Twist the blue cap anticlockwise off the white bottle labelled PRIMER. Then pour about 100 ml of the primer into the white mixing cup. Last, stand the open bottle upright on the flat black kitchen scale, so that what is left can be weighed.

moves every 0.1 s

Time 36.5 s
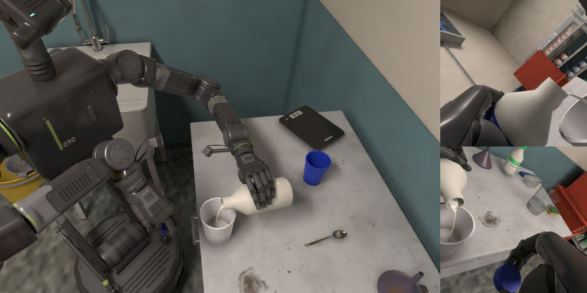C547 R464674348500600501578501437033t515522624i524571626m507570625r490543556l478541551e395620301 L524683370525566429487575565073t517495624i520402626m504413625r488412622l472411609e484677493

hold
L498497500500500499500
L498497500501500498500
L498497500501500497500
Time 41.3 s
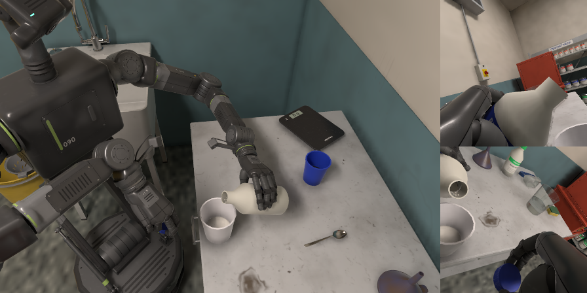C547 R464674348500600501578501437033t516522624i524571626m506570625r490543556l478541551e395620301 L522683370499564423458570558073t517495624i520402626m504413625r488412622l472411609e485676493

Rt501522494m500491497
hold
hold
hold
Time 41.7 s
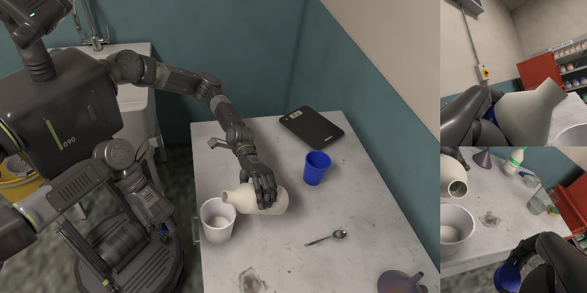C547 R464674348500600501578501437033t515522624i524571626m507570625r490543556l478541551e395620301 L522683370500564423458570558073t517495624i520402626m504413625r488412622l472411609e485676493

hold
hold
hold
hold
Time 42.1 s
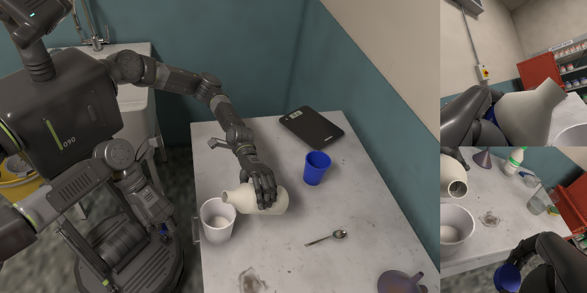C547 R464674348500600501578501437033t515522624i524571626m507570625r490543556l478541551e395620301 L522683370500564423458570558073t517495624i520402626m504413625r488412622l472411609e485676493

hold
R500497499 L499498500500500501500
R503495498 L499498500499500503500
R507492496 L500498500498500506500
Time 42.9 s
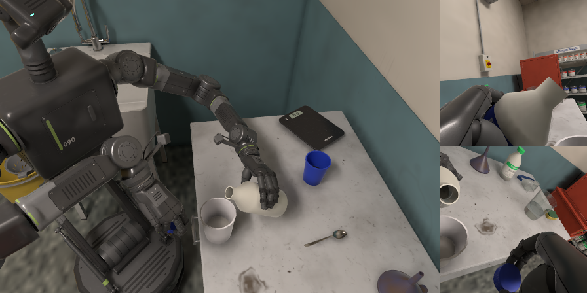C547 R471668345499600501578501437033t515522624i524571626m507570625r490543556l478541551e396618302 L523683370487558419444563554073t517495624i520402626m504413625r488412622l472411609e484677493

R523478490 L507495516495497515500
R525476489 L511492525495495513500
R526475489 L514491534495494511500
R526477489 L517488542495493509500
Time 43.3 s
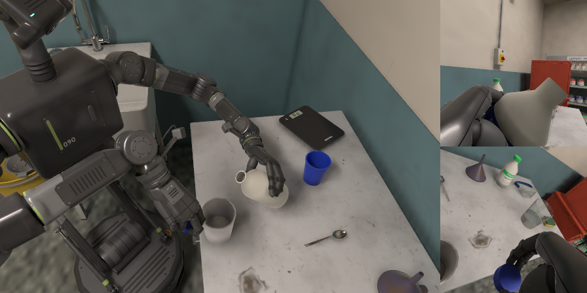C547 R481659341499600501578501437033t515522624i524571626m507570625r490543556l478541551e400614305 L528681381483549414430556546073t517495624i520402626m504413625r488412622l472411609e480679498

R525480489 L518487547495492508500
R524483489 L519485550495491507500
R522488490 L519485550495491507500e481495526
R519497490499500499500 L520485550495492507500e481494524
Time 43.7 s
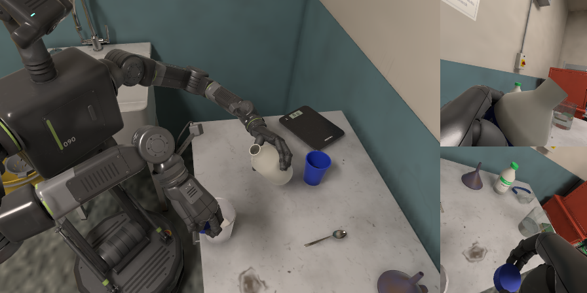C547 R491654337499600501578501437033t515522624i524571626m507570625r490543556l478541551e404612309 L536675400489541410420550533073t517495624i520402626m504413625r488412622l472411609e473677508

R517507492 L520486550495492507500
R514516493 L521487550495491507500
R512522494 L523489550495491507500
R510527494 L526492549494490508500
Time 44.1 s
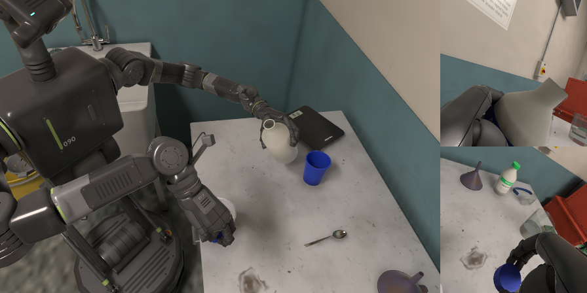C547 R497660335499600500578501437033t515522624i524571626m507570625r490543556l478541551e408615311 L545671419496534406412544520073t517495624i520402626m504413625r488412622l472410609e466676516

R509531495 L528497546494491508500e491501506
R508534496 L531501544495491508500
R507536497 L534503543495491507500
R507537497 L535505542494490507500
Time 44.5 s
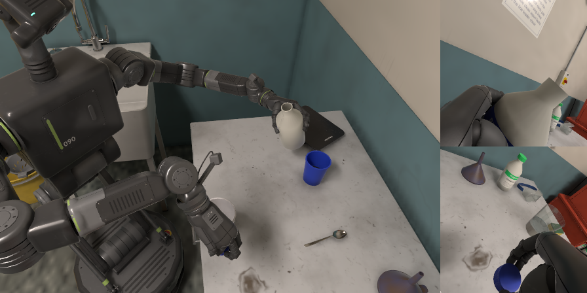C547 R501674333500600500578501437033t515522624i524571626m507570625r490543556l478541551e410622312 L558672436504526404407535506073t516495624i520402626m504413625r488412622l472410609e463676517

R507538496 L536506542494489508500
R507537496 L536507542494490508500
R506536496 L536506542495490508500e512495495
R506535497 L535507542495490508500e514494494
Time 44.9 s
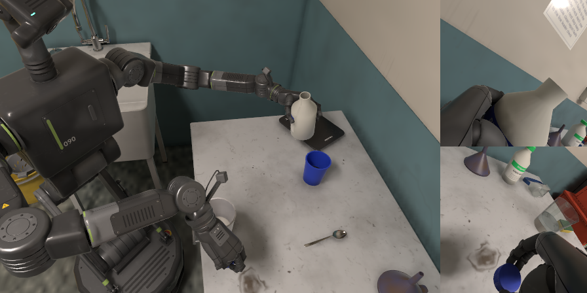C547 R504689332500600500578501437033t515522624i524571626m507570625r490543556l478541551e412630313 L573675453514519403403524490073t516495624i520402626m504413625r488412622l472410609e466678514

R506534496 L535506541495490508500e516492493
R506530497 L534507540495490508500e519493490
R505525497 L533505538495491507500e521492488
R503520498 L527505533496493505500e520492487
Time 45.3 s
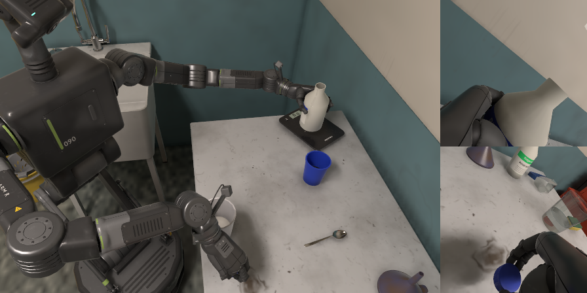C547 R507700331500600500578501437033t515522624i524571626m507570625r490543556l478541551e415637315 L587678468524514404403513478073t516495624i520402626m504413625r488412622l472410608e472675511

R502516498 L522504527497494504500
R501512499 L514502518t502464495i500516502r500504500
R501508499 L508500512500498502500
L503499505
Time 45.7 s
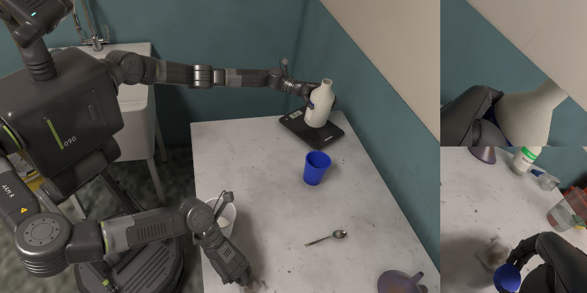C547 R508705330500600500578500437033t515522624i524571626m507570625r490543556l478541551e415640317 L592680475528513405404509474072t516495624i520404626m504413625r487412622l472410608e478672507

hold
R498499500
hold
hold
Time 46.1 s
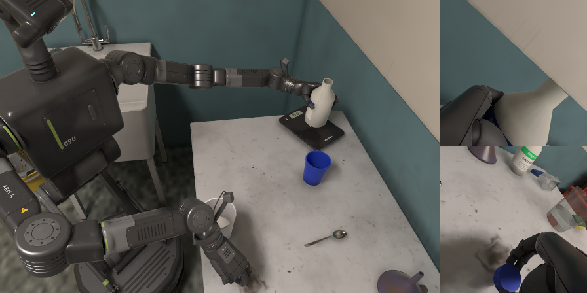C547 R508705330500600500578500437033t515522624i524571626m507570625r490543556l478541551e415640317 L593680475528513405404509473072t516495624i520404626m504413625r487412622l472410608e479672506

R498503500 L498501500
R498507500 L498505500
R498513500 L498512500
R499516499 L498515499
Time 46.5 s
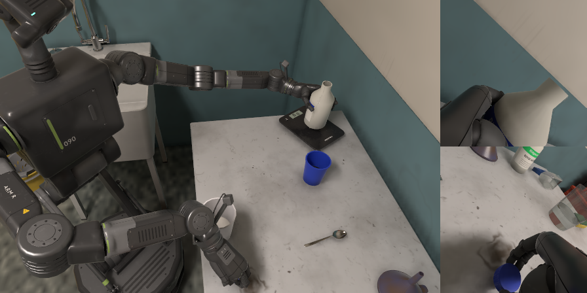C547 R508709331500600500578500437033t515522624i524571626m507570625r490543556l478541551e416642317 L593683475528513405404509473072t516495624i520404626m504413625r487412622l472410608e479673505

R499516499 L498515499
R499513500 L498510500
R498508501 L498506500
R498504500 L498502500
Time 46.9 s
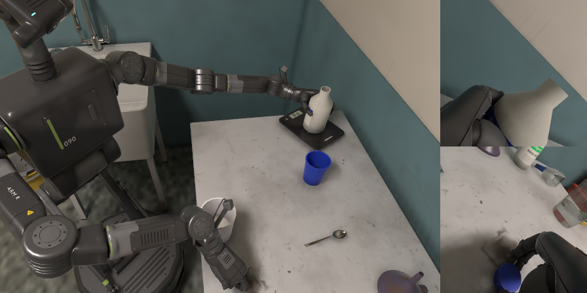C547 R508714330500600500578500437033t515522624i524571626m507570625r490543556l478541551e416645318 L593688475528513405404509473072t516495624i520404626m504413625r487412622l472410608e480675502

Lt503464495i500514502
hold
hold
Rt502517496i499491498m499493498 L498498499t501472498i500511502m500511499r500503500
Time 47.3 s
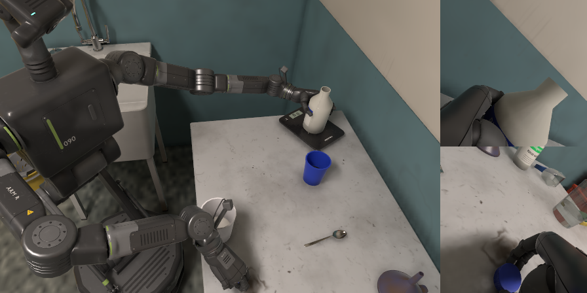C547 R508714330500600500578500437033t515522624i524570625m507570625r490543556l478541551e416645318 L593688475528513405404509473072t517495624i520403626m504413625r487412622l472410609e480675502

Rt501506499i500497499m500498499 Lt500491500i500504501m500504500r500501500l500501500
Rt500499500i500501500m500501500 Lt500501500i500500501m500499500r500499500l500499500
Rt500499500i500501500 Lt500501500i500499500m500499500r500498500l501501500
Rt500499500i500502500m500502500 Lt500501500m500498500r500498500l500499500
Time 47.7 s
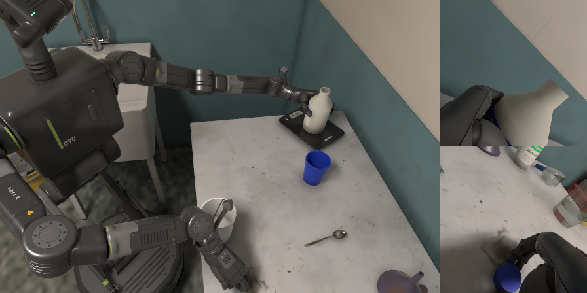C547 R508714330500600500578500437037t515520624i524572625m506571625r490543556l478541551e416645318 L593689475528513405404509473078t516498624i520400626m503411626r487410622l472410608e480675502

Rt500498500i500502500m500503500 Lt501501500i501500500m500497500r500497500l500497499
Rt500495500i500506500m500506500r500499501l500499501 Lt501505500i501497499m500493500r500493500l500493498
Rt500491500i500509500m500510500r500499502l501497503 Lt500513500i501495499m500487500r500490500l500488495
Rt500493500r500498506l500499504 Lt500515498i501494498m501485499r501489500l500488494
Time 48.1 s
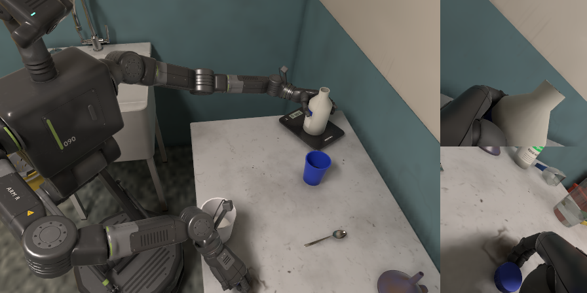C547 R508714330500600500578500437051t515513624i524580625m506580625r490542557l479539553e416645318 L593688475528513405404510473095t516508624i520396625m503401626r487401622l472400605e480675502

Rr500499504l500499503 Lt499510498i501497499r501492500l500493496
Rr500497504l500500505 Lt499502500r500494500
Rr500498504 Lm500499500
R499498500l501500504 L498498501
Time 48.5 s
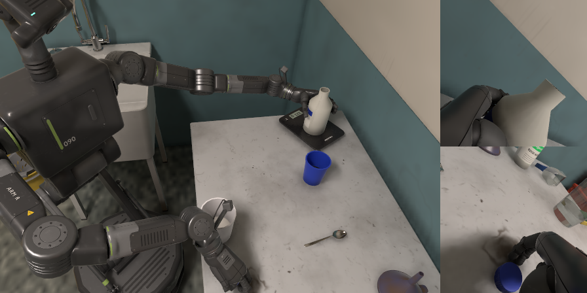C547 R508714330500600500578500437056t515511624i524582625m506582625r490539563l478539558e416645318 L593688475528513405404509473096t515513623i521394624m504393625r487394622l473398604e480675502

R499495500 L497497504
R499490500r500501501 L496496509
R499483500r500501501 L493494516
R499476500r500501501 L491491524
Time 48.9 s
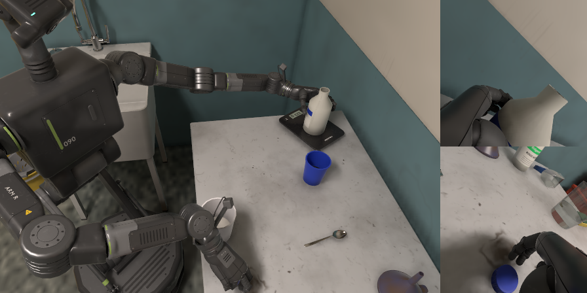C547 R508710330500600500578500437056t515511624i524582625m506582625r490540565l479539559e416644318 L592687479528513405404509473096t515513623i521394624m504394625r487394622l473398604e480674503

R498470500r500501501 L489488530
R498466500 L488484534
R498463499 L488476532
R499463499 L490468527
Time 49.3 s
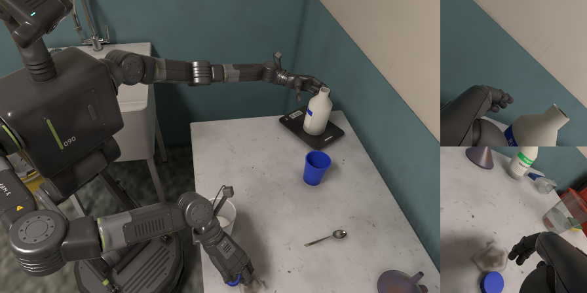C547 R508698330500600500578500437056t515511624i524582625m506582625r490540566l479539559e415637316 L588681492528513405404509473096t515513623i521394624m504394625r487394622l473398603e477670509

R499467499 L492462520
R499472500 L493460515
R498479500 L495466510
R498485500 L496475506
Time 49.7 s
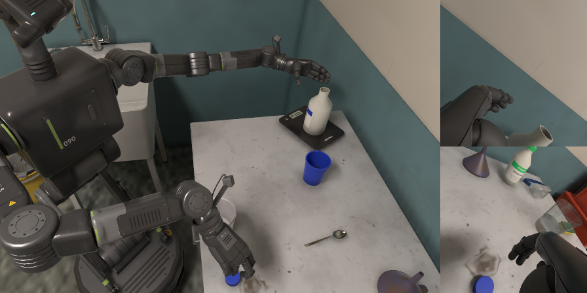C547 R508688331500600500578500437056t515511624i524582625m506582625r490540566l479539559e415631315 L586668498528514405404509473096t515513623i521394624m504394625r487394622l473398603e475664516

R499492499 L497487502
hold
hold
R499499500
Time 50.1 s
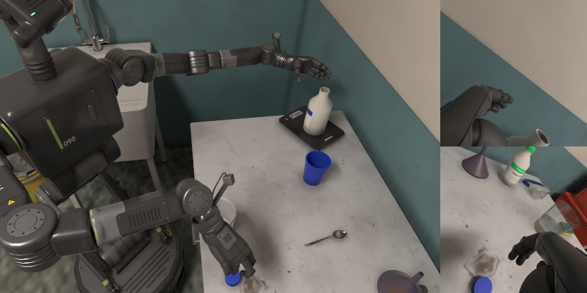C547 R508687330500600500578500437056t515511624i524582625m506583625r490540566l479539559e415630315 L586666498528514405404509473096t515513623i521394624m504394625r487394622l473397603e474663517

hold
hold
hold
hold
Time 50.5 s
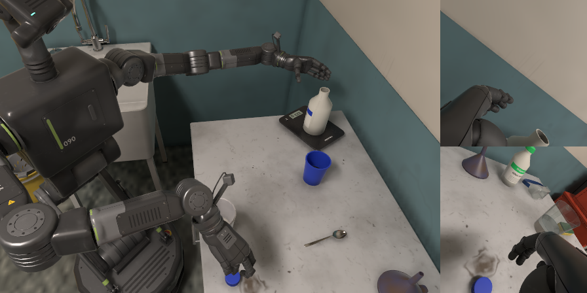C547 R508687330500600500578500437056t515511624i524582625m506582625r490540566l479539559e415630315 L586666498528513405404509473096t515513623i521394624m504394625r487394622l473397603e474663517

hold
hold
hold
hold
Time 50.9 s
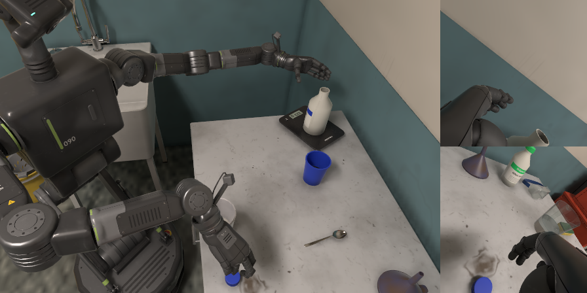C547 R508687330500600500578500437056t515511624i524582625m506582625r490540566l479539559e415630315 L586666498528513405404509473096t515513623i521394624m504394625r487394622l473397603e474663517

hold
hold
hold
hold
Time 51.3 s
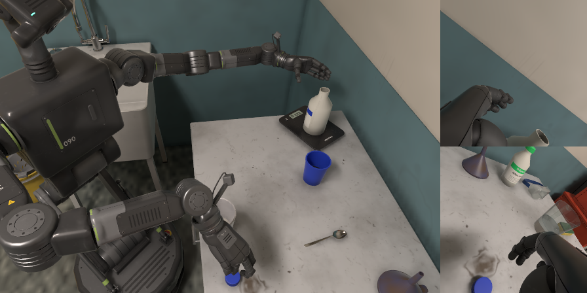C547 R508687330500600500578500437056t515511624i524582625m506582625r490540566l479539559e415630315 L586666498528513405404509473096t515513623i521394624m504394625r487394622l473397603e474663517

hold
hold
hold
hold
